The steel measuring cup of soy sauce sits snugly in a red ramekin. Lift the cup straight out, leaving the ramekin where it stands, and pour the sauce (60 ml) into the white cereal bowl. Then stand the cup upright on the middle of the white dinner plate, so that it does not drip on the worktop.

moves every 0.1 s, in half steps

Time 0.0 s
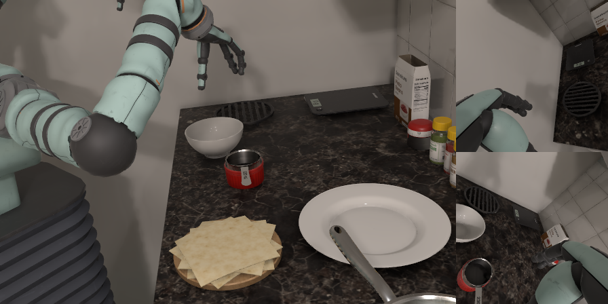C526 R488575490500600500568500573081t513490603i518589604m503590605e448571417 L437551582500600500432500427081t513510603i518411604m503411605e356520601

R496496499 L496498499
R493514505500498500500
R488542512500492500500
R486564522500488500500
R489574528500486500500
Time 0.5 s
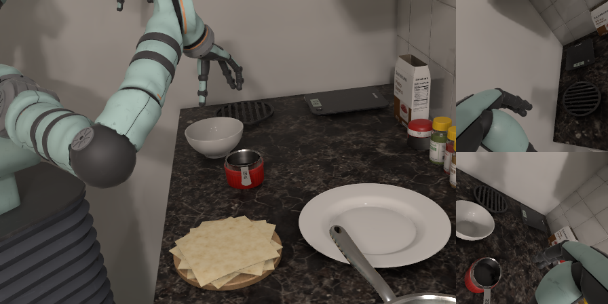C526 R487586494500600500563500577081t513490603i518589604m503590605e447575416 L437551582500600500432500427081t513510603i518411604m503411605e356520601

R496578534500486498500
R501580539502486498500
R507578542502486500500
R514574545500486500500
R518568546500488500500
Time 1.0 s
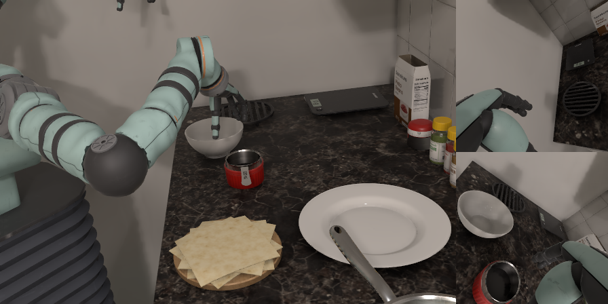C526 R489608505500600499552501585081t513490603i518589604m503590605e450580418 L437551582500600500432500427081t513510603i518411604m503411605e356520601

R521560542502490498500e524508525
R520548536502492498500e525512529
R517538531500494498500 L496496499
R510524522500496498500
R505508509
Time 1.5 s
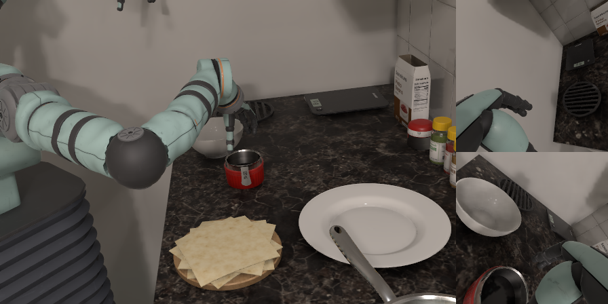C526 R494620513500600500547500588081t513490603i518589604m503590605e456581425 L437551582500600500432500427081t513510603i518411604m503411605e356520601

hold
hold
hold
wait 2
R494492501
hold
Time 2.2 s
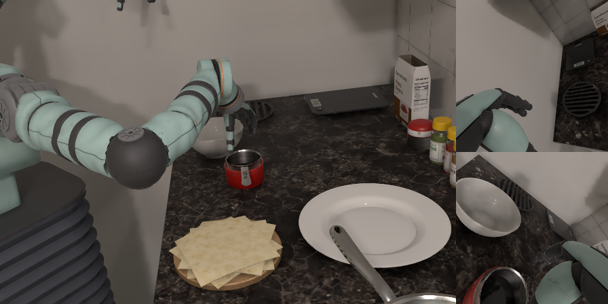C526 R494619514501600500547500588081t513490603i518589604m503590605e456582425 L437551582500600500432500427081t513510603i518411604m503411605e356520601

hold
hold
R498512500
R500526502500500502500
R500530502
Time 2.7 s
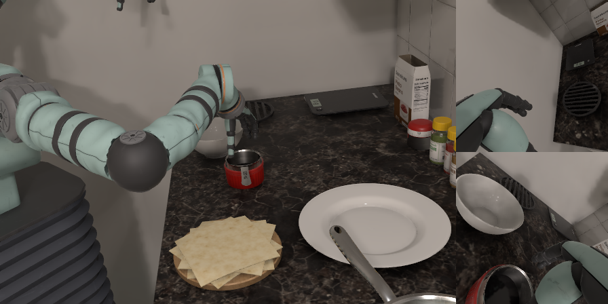C526 R494623514500600500547500588081t513490603i518589604m503590605e457583425 L437551582500600500432500427081t513510603i518411604m503411605e356520601

R498530500
R496526499
R496520499
R496516499
R496512499
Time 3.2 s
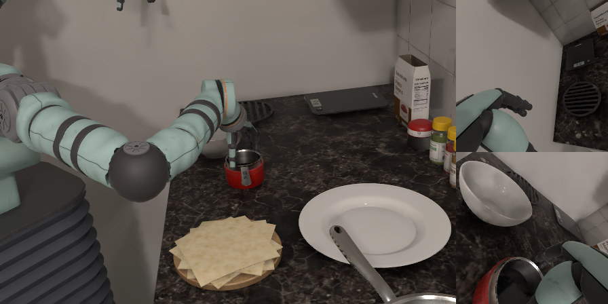C526 R494631514499600500547500588081t513490603i518589604m503590605e456587425 L437551582500600500432500427081t513510603i518411604m503411605e356520601

R498506500
hold
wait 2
Rt500505501i500495501m500494500
Rt500511501i500489501m500489500
Rt500506502i500496501m500497500
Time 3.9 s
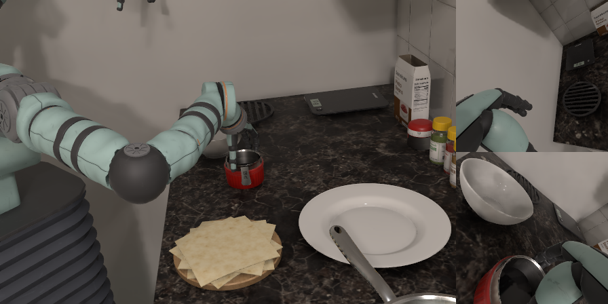C526 R494631514500600500547500588077t513494604i518584605m503584605e456588425 L437551582500600500432500427081t513510603i518411604m503411605e356520601

Rt500513503i500494502m500497501
Rt500524503i499486503m500495501
Rt501529502i499481503m500492500
R498494500
R498488500i499480502m500492500
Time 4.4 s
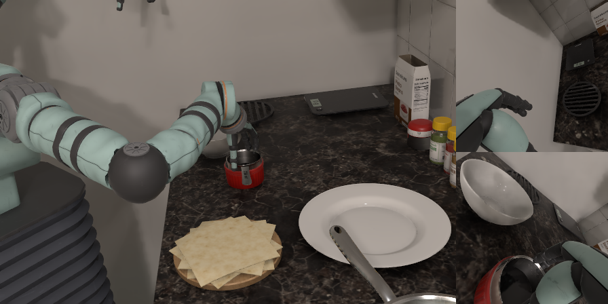C526 R494631514499600500547500588074t513497605i518584606m503583606e456588425 L437551582500600500432500427081t513510603i518411604m503411605e356520601

R498478500
R496466499
R496458499
R496452499
R496448501
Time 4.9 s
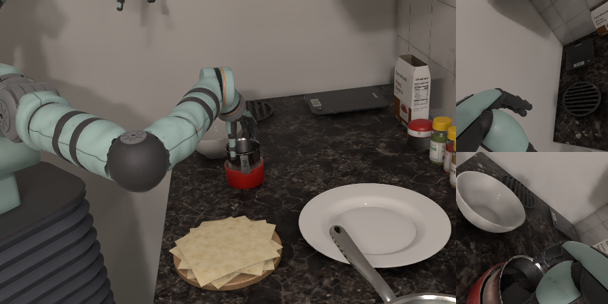C526 R494623514500600500547500588074t513497605i518583606m503582606e457582425 L437551582500600500432500427081t513510603i518411604m503411605e356520601

R496446501
R498450500
R498456500
R496470499
R496484499
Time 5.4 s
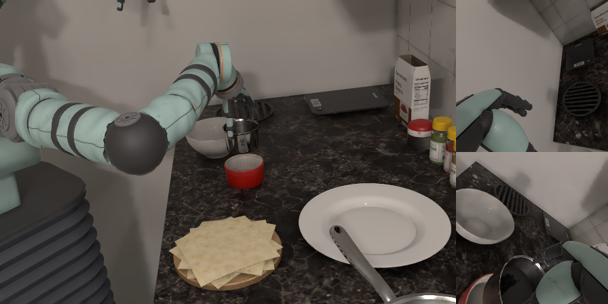C526 R494612514500600500547500588074t513497605i518583606m503582606e457576425 L437551582500600500432500427081t513510603i518411604m503411605e356520601

hold
hold
hold
hold
R490492521498490498500
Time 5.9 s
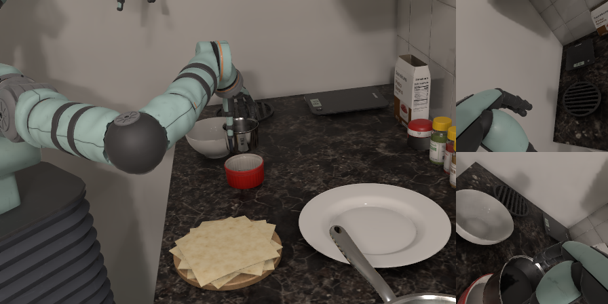C526 R494611514499600500547500588074t513497605i518583606m503582606e457575425 L437551582500600500432500427081t513510603i518411604m503411605e356520601

R484490542497480495500e525472533
R480488555493474493500e531470542
R479488561490472490500e539488556
R479486561488470488500e542520560 Le502502500
R479490561488470486500
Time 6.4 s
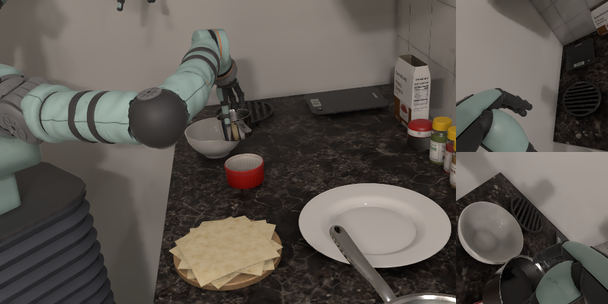C526 R490610528508599492525505597074t513497605i518583606m503582606e466572438 L437551582500600500432500427081t513510603i518411604m503411605e356521601

R478492557489472484500
R478494555487472481500
R479494551487472481500t500526501m501491500
R479498547489474480500
R480502543490474478500
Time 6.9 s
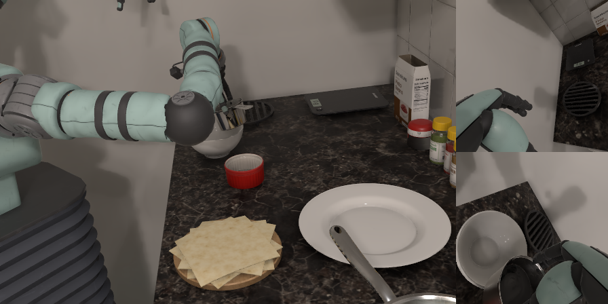C526 R486609542527595485501516599073t513497605i518583606m503582606e474580455 L437551582500600500432500427081t513510603i518411604m503411605e356520601

R483506538490476478500
R485508530492476476500
R485512526492476476500
R486516522492478474500
R489516518494480477500
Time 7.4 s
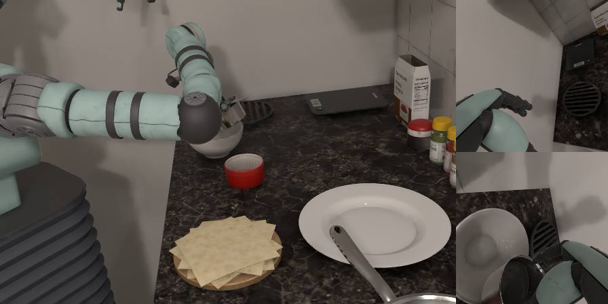C526 R484613551551585485484526595073t512497605i518583606m503582606e476585466 L437551582500600500432500427081t513510603i518411604m503411605e356520601

R490508510497486485500
hold
hold
hold
hold
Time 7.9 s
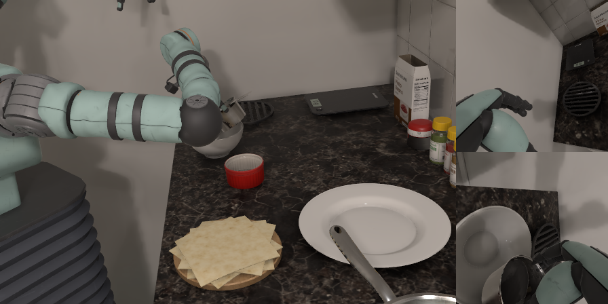C526 R484615552557581487479529593073t512497605i518583606m503582606e476587467 L437551582500600500432500427081t513510603i518411604m503411605e356520601

R496498499498500498500
R494502501496502487500
R491506503494502475500
R487506502493500470500
R487504502493500472500
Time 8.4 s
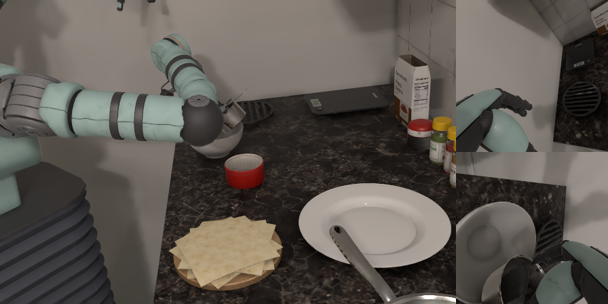C526 R483616553569571484485536592073t513497605i518583606m503582606e476588470 L437551582500600500432500427081t513510603i518411604m503411605e356520601

R490502500494500475500
R492502501496500477500
R492502501496500479500
R492500501495500481500t502526501i498480502
R492500501495500483500
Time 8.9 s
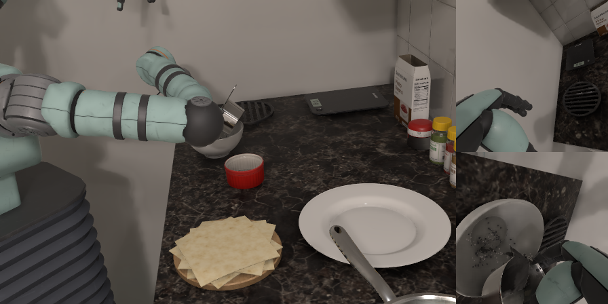C526 R482617553582554481493542590073t513497605i518583606m503582606e476590475 L437551582500600500432500427081t513510603i518411604m503411605e356520601

R494498501495500483500
R492498501497500481500
R492498501497500481500
R494496501495500481500
R491496503495500483500t499526501m501492500
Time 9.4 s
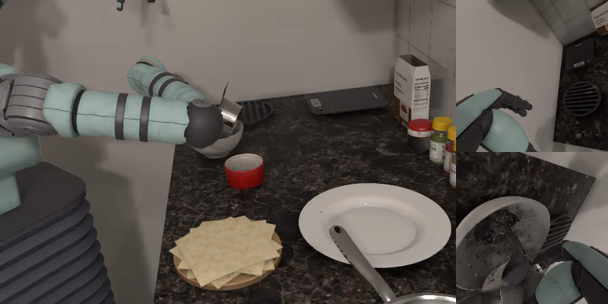C526 R481617553590538479501546589073t514497605i517583606m503582606e476593479 L437551582500600500432500427081t513510603i518411604m503411605e356520601

R492496501495500481500
R492496501496500479500
R490496500496500479500
R487496502496500479500
R487496502496500477500
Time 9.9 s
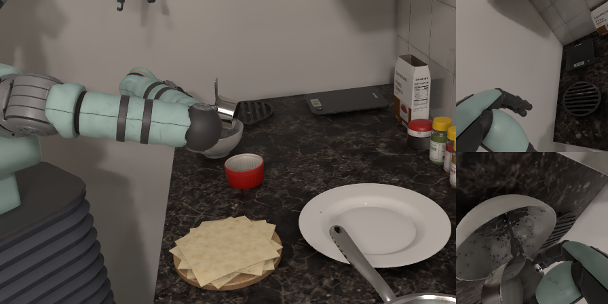C526 R480616553595520478510549587073t514497605i517583606m504582606e475597483 L437551582500600500432500427081t513510603i518411604m503411605e356520601

R487494502494500475500
R487494502493500472500
R487494502493500470500
R486490501491500468500
R486488501492500466500t498525501
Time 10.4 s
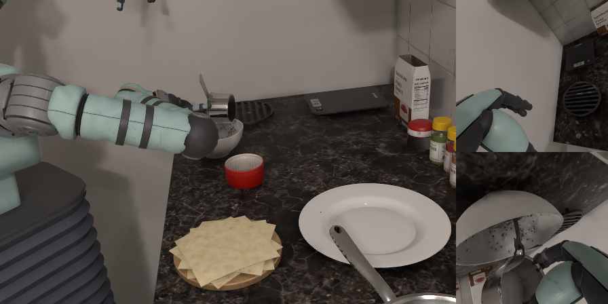C526 R477615554597492477523550583073t513497605i517583606m504582606e472603488 L437551582500600500432500427081t513510603i518411604m503411605e356520601

R486488501493500468500
R487490502495500473500e488520508
R492492501497500483500e493514505
Re498502502
hold
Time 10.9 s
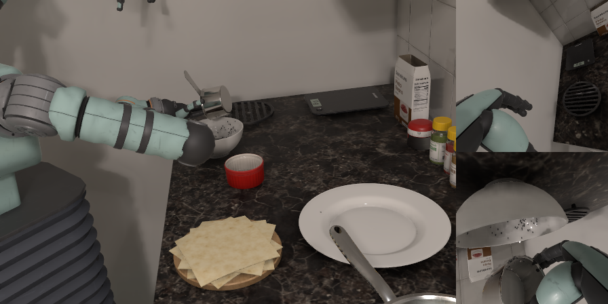C526 R475612554594473478533548581073t511497605i518583606m504582606e470608489 L437551582500600500432500427081t513510603i518411604m503411605e356520601

Rt501526502i499481502
hold
hold
R500494500502500513500
R504490499505498527500
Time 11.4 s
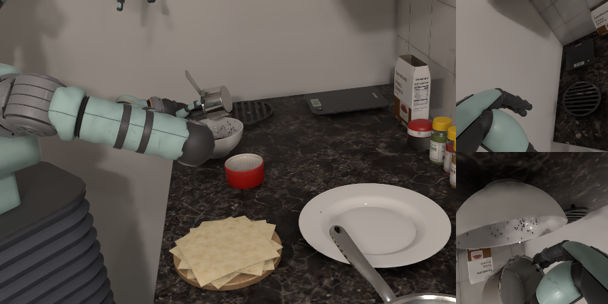C526 R475612554595477478531549582074t511496605i518583606m504582606e470607489 L437551582500600500432500427081t513510603i518411604m503411605e356520601

R507488497508498536500t502526502
R507488497508500536500
R507490497508500536500
R507490497508500534500e513476486
R509490497508500534500
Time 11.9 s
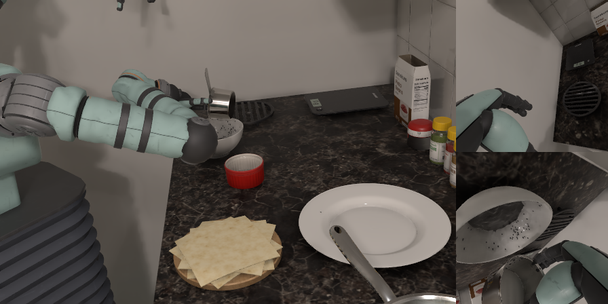C526 R478612554597511478513550586074t512496605i518583606m504582606e472603485 L437551582500600500432500427081t513510603i518411604m503411605e356520601

R509488497508500536500
R509488497508500536500
R509490497508502534500
R511490494508504534500
R515488486508506534500
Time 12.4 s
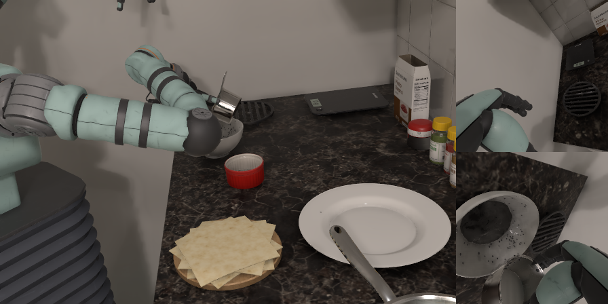C526 R481611553587545479498545589074t513496605i518583606m504582606e475597479 L437551582500600500432500427081t513510603i518411604m503411605e356520601

R521488473509512530500
R529488461509520528500
R537488450510522526500
R543490443510524526500
R546492435510524526500
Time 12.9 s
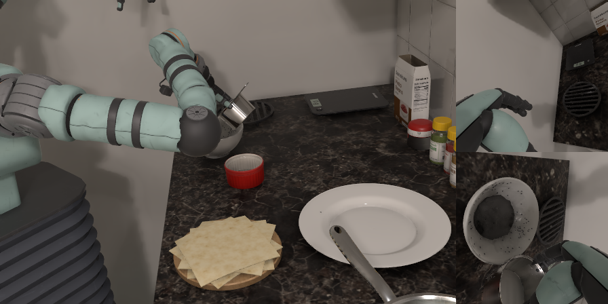C526 R490610541567569471503536593074t513496605i518583606m504582606e475591465 L437551582500600500432500427081t513510603i518411604m503411605e356520601

R551492430512524524500e485484426
R556494425512524522500t502526502m500492500e479488423
R559496419513524521500e475488424
R560496415515524521500e472490430
R560498413515524519500e469496436
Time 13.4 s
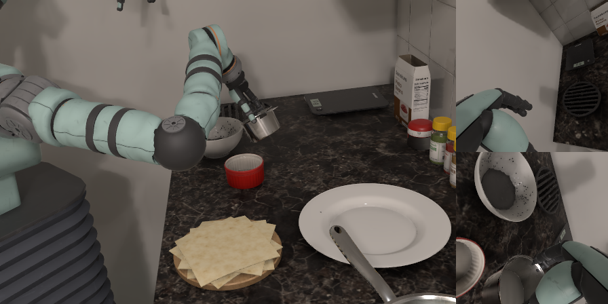C526 R505610520542585469517526595074t513496605i518583606m503582606e469586443 L437551582500600500432500427081t513510603i518411604m503411605e356521601

R562500413513522517500e471502448
R562502413513522517500e474512461
R560506415514522515500e479518472
R560506415514522513500e483520481
R560508415514522513500e486522487
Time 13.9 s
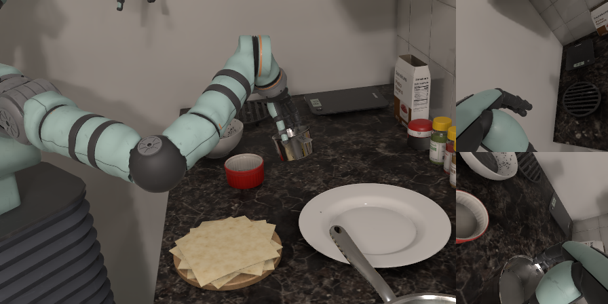C526 R522612496522595477533515593074t513496605i518583606m503582606e461589432 L437551582500600500432500427081t513510603i518411604m503411605e356520601

R558512415514522513500
R558514415514522511500
R558514415514522511500t500525502
R558518415514524511500
R557522417513524508500
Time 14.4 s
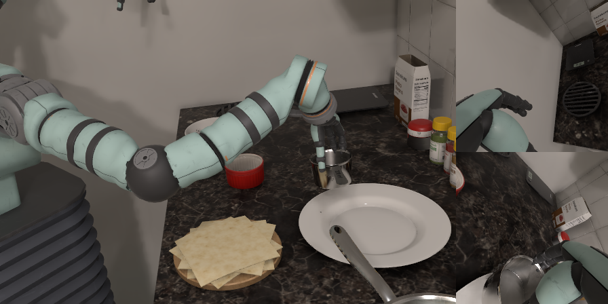C526 R539617472506599489551506586074t513496605i518583606m503582606e461592432 L437551582500600500432500427081t513510603i518411604m503411605e356520601

R554524422513524506500
R547526431511524504500
R539524442508520503500
R530520457506516503500
R514510478502510500500
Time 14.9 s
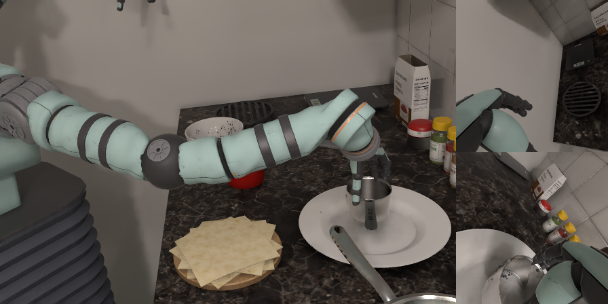C526 R551624454500600500567500574074t513496605i518583606m503582606e466590440 L437551582500600500432500427081t513510603i518411604m503411605e356520601

R501502496
hold
hold
R496496501
hold
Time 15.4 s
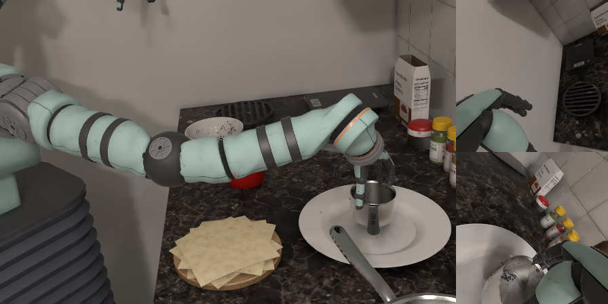C526 R552625453500600500568500573074t513496605i518583606m503582606e466590440 L437551582500600500432500427081t513510603i518411604m503411605e356520601

R496498501
R494508501
R492518499502500500500
R494518499
R496516501500500500500t499525502m501492500
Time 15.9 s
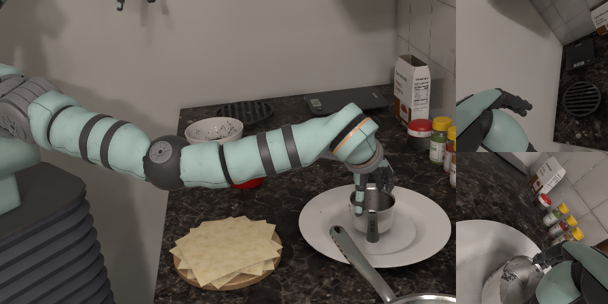C526 R552629453500600500568500573074t513496605i518583606m503582606e466592440 L437551582500600500432500427081t513510603i518411604m503411605e356520601

R496514501
R494510501
hold
R496498499
hold
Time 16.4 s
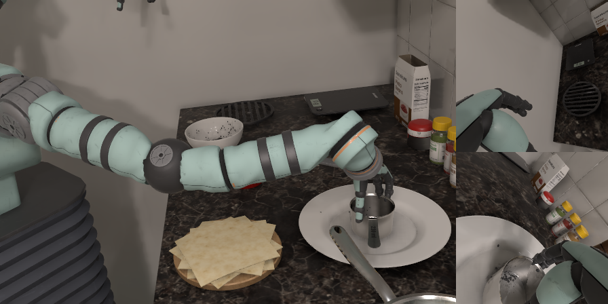C526 R552632453500600500568500573074t511496605i518583606m503582606e465594440 L437551582500600500432500427081t513510603i518411604m503411605e356520601

hold
Rt501519502i499486502m501494500
R496500499t500506501i500495501m500498500
R496498499t500499500i500501500m500501500
Rt500499500i500501500m500501500
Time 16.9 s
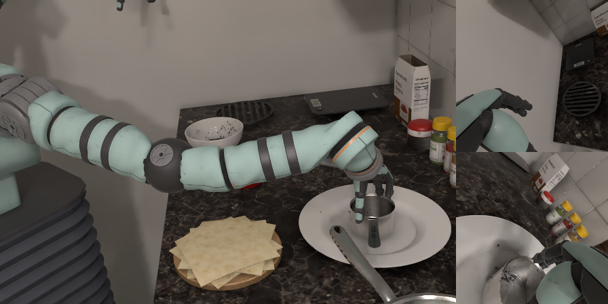C526 R552632453500600500568500573076t511494605i518584606m503582606e466594441 L437551582500600500432500427081t513510603i518411604m503411605e356520601

R496494499t500499500i500501500m500502500
Rt500499500i500501500m500503500
R496492501i500501500m500503500
R496490501
R496484501
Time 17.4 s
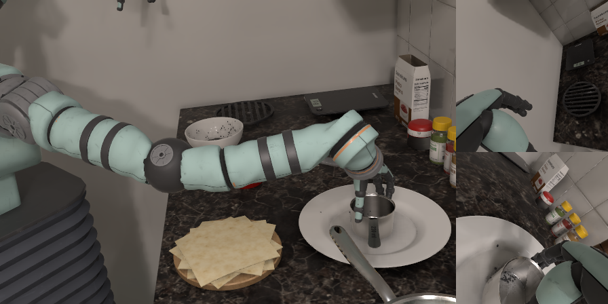C526 R552631453500600500568500573081t511492604i518586605m503586606e466593440 L437551582500600500432500427081t513510603i518411604m503411605e356520601

R496474499t501499500i499501500m500503500
R494456499t501498499i499502499
R491440496t501498499
R486422489m500501499
R480412484i500501500
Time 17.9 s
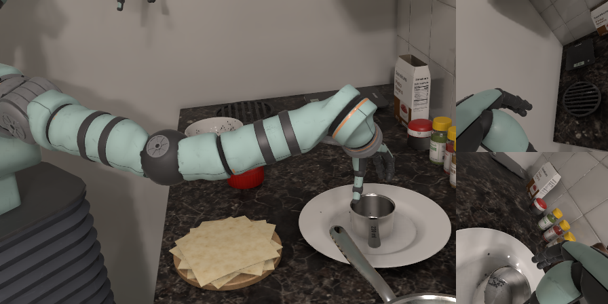C526 R551618452500600500568500573081t512490603i517588604m503589606e465588438 L437551582500600500432500427081t513510603i518411604m503411605e356520601

R474414477t500499500
R470424472m500501500
R479454482
hold
hold
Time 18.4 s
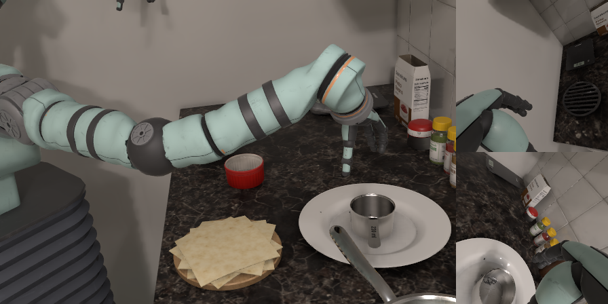C526 R546603448500600500568500573081t512489603i517589604m503590605e463581433 L437551582500600500432500427081t513510603i518411604m503411605e356520601

hold
hold
hold
R492494499
R492496497
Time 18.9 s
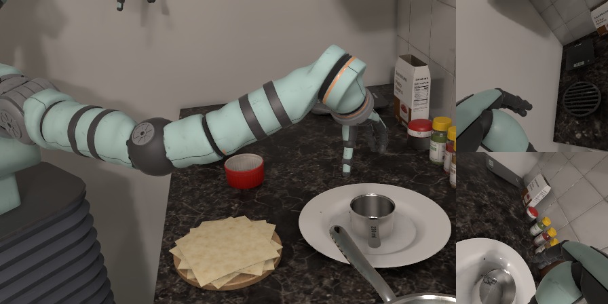C526 R546604448500600500568500573081t512489603i517589604m503590605e463581433 L437551582500600500432500427081t513510603i518411604m503411605e356520601

hold
hold
hold
hold
hold
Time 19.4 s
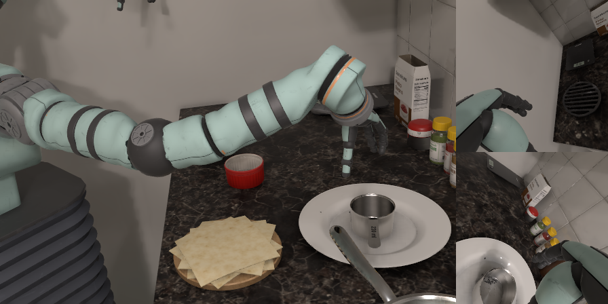C526 R546604447500600500568500573081t512489603i517589604m503590605e463581433 L437551582500600500432500427081t513510603i518411604m503411605e356520601

hold
hold
hold
hold
hold
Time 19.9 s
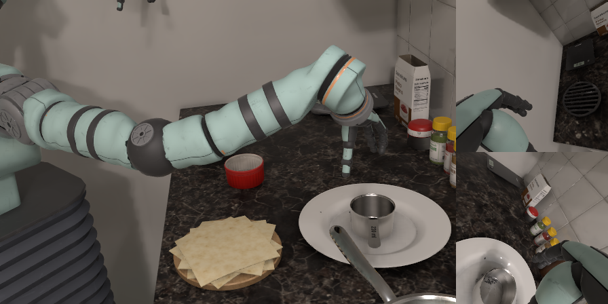C526 R546604447500600500568500573081t512489603i517589604m503590605e463581433 L437551582500600500432500427081t513510603i518411604m503411605e356520601

hold
hold
hold
hold
hold
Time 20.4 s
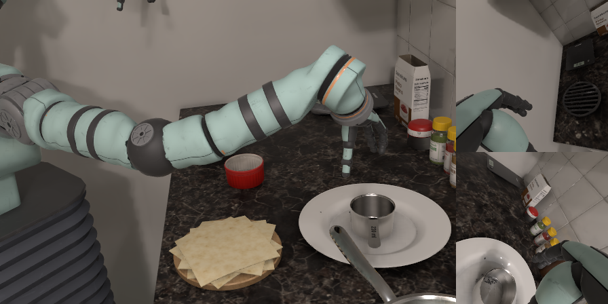C526 R546604447500600500568500573081t512489603i517589604m503590605e463581433 L437551582500600500432500427081t513510603i518411604m503411605e356520601

hold
hold
hold
hold
hold
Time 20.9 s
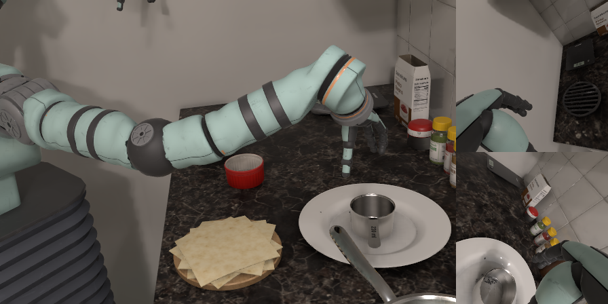C526 R546604447500600500568500573081t512489603i517589604m503590605e463581433 L437551582500600500432500427081t513510603i518411604m503411605e356520601

done
